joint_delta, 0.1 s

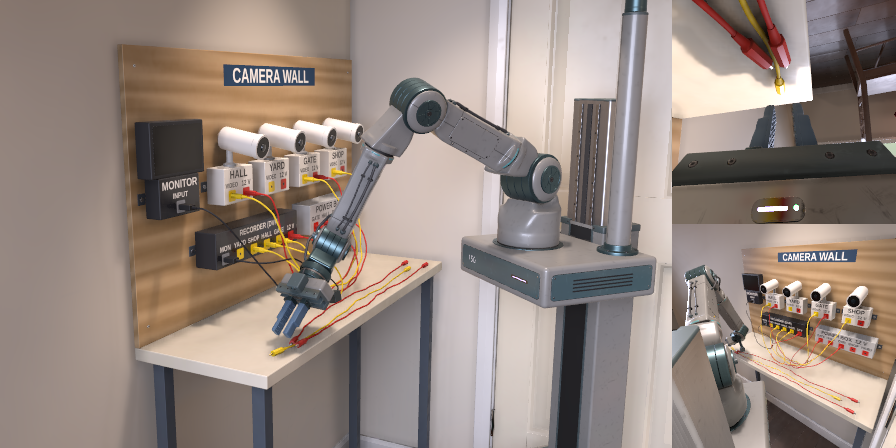R joints -13 58 -21 104 -54 -45 37, 693 69 50, 62 41 -67, -54 84 1, 20. Torso joints 538. Base. Camera 1076 1418 542, -34 -92 -19, -94 35 0

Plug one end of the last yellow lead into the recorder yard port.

R501526506479523505494500 B500500500
